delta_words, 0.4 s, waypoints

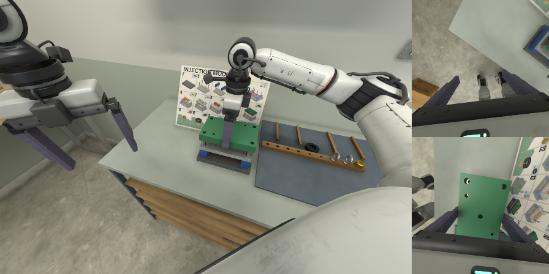R 89 350 379, 0 100 -1, 32 1 95, 120. L -250 265 209, 0 100 0, 92 0 40, 128. Base. Camera 488, 0 70 71, 100 0 0

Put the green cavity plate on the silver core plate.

R left 1 down 10 near 1 cw 1 close 10 L near 1 tipaway 0
